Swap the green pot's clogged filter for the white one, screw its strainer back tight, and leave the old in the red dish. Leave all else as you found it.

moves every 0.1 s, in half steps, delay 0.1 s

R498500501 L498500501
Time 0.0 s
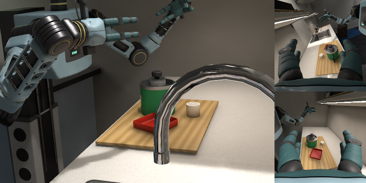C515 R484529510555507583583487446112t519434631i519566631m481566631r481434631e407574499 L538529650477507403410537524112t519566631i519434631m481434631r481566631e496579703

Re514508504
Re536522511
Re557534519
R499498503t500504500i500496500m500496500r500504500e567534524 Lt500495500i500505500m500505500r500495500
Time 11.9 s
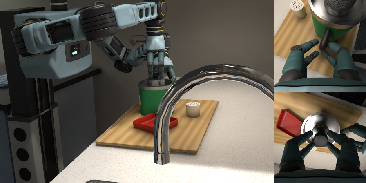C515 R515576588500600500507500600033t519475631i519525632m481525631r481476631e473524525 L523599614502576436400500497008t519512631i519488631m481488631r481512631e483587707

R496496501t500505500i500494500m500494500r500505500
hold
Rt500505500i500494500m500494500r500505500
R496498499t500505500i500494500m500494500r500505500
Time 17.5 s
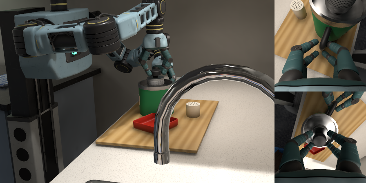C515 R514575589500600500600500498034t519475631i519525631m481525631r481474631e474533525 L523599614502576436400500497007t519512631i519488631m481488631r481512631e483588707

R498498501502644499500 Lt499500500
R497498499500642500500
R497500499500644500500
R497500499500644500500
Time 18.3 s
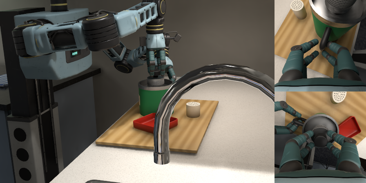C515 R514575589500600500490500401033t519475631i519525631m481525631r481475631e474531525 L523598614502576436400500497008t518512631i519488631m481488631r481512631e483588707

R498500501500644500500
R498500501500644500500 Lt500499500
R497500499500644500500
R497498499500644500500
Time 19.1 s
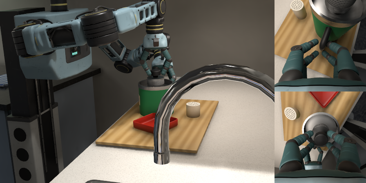C515 R514575589500600500402500519033t519475631i519525631m481525631r481475631e473527525 L523599614502576436400500497007t519512631i519488631m481488631r481512631e483588707

R497500499500642500500
R497500499500644500500
R497498499500644500500
R498498501502644499500
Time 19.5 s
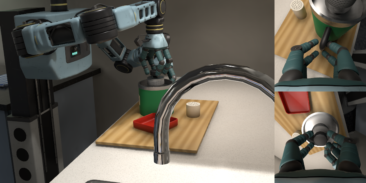C515 R514575589500600500448500585033t519475631i519525631m481525631r481475631e473525525 L523598614502576436400500497007t519512631i519488631m481488631r481512631e483588707

R497498499500618500500
R497498499500574500500
R497498499500534500500
hold
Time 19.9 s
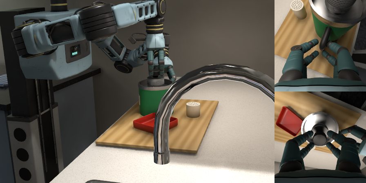C515 R514575589500600500507500600033t519475631i519525631m481525631r481475631e473524525 L523598614502576436400500497007t519512631i519488631m481488631r481512631e483588707

hold
hold
R495502498t500505500i500496500m500496500r500504500
R495502498502500499500 Lt499500499
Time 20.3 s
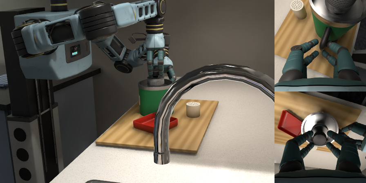C515 R514575589500600500509500600031t519477631i519524631m481524631r481476631e472524525 L523598614502576436400500497007t519512631i519488631m481488631r481512631e483588707

R495502498t500505500i500496500m500496500r500504500e499496496
Rt500505500i500496500m500496500r500504500
Rt500505500i500496500m500496500r500504500
Rt500500499i500496500m500496500r500504500 Lt500499500
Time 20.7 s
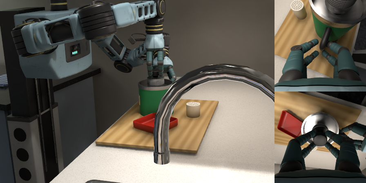C515 R514575588500600500509499600021t519482631i519519631m481519631r481481631e472523524 L523599614502576436400500497008t518512631i519488631m481488631r481512631e482587707

Ri500496500m500496500r500504500 Lt501499500
R497500499500498500500i500501500m500496500r500504500
R497500499500488500500t500499500m500496500r500501500
R497502499500472500500i500499500m500499500
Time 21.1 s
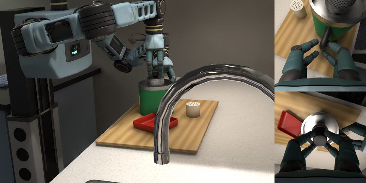C515 R514575588500600501507499600022t519481630i519519631m481516631r481483631e472523524 L523599614502576436400500497008t519512631i519488631m481488631r481512631e482587707

R497502499500444500500t500508498i500485495m500487495r500513495
R497500499500418500500t500515494i500475489m500478489r500523489
R497500499500392500500t500516494i500474488m500477488r500524488 Lt500499500
R497498499499376498500t500513495i500477489m500480490r500521490
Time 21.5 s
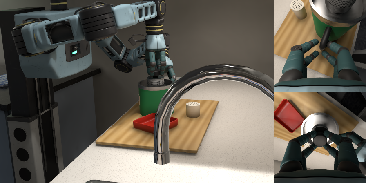C515 R514575588500600501467499595015t519484630i519516630m481512630r481487630e472525524 L523599614502576436400500497008t519512631i519488631m481488631r481512631e482587707

R497498499499366498500t499515494i500474487m500477488r500523488
R497498497499362498500t499517493i500471485m500474486r500526486
R497498497499362498500t499519491i500468482m500472483r500529483
R497498497499362498500
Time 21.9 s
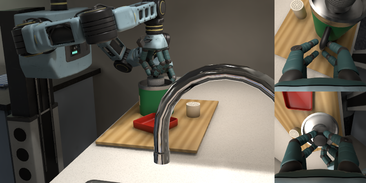C515 R514575588500600500410500544014t519485629i519515630m481512630r481487630e473527524 L523599614502576436400500497008t519512631i519488631m481488631r481512631e482587707

R497498497500362500500t499518491 Lt499499500
R497498499500362500500
R499498498500362500500
R499498498501362497500
